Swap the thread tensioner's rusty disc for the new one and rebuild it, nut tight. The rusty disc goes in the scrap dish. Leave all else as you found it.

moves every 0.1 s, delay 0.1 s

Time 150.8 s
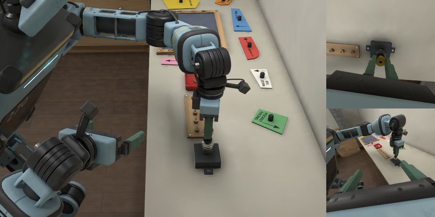C536 R473652441538535586592494461110e401689386 L529694490500600500479500402025e498651560

L500500500500551500500
L500500500500552500500
L500500500500552500500
L500500500500551500500
L500500500500551500500
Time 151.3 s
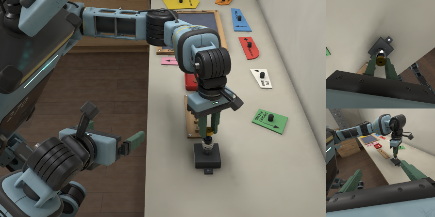C536 R473652441538535586592494461110e401689386 L529694491500600500408500460025e498650560

L500501500500552500500
L500501500500552500500
L500501500500551500500
L500501500500551501500
L500501500500552501500
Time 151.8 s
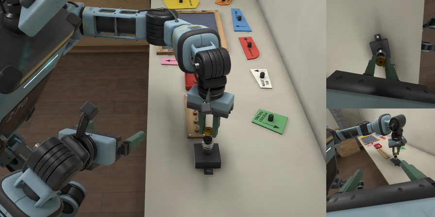C536 R473652441538535586592494461110e401689386 L529694490500600500414500551025e498650560

L500500500500552500500
L500500500500549500500
L500500500500532500500
hold
L500500500
